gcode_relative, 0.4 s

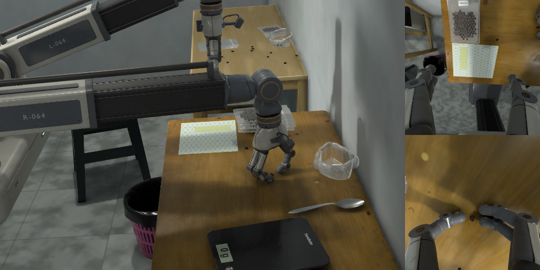R 741 -32 0, 5 2 -100, -82 -56 -5, 21, tips 0 -20 130, 12 18 131, -12 18 130. L 612 226 205, 0 0 -100, 0 -100 0, 126, tips 0 75 145, 12 -74 147, -12 -74 147. Camera 615 -1352 766, -3 90 -44, 100 0 -7

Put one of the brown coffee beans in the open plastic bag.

T1 G91 G1 X0.0 Y0.0 Z0.0 A0.0 B0.0 C0.0 S10.2
T1 M100 (thumb) 0.0 6.1 -1.0
T1 M100 (index) 0.0 -5.8 -0.5
T1 M100 (middle) 0.0 -5.9 -0.4
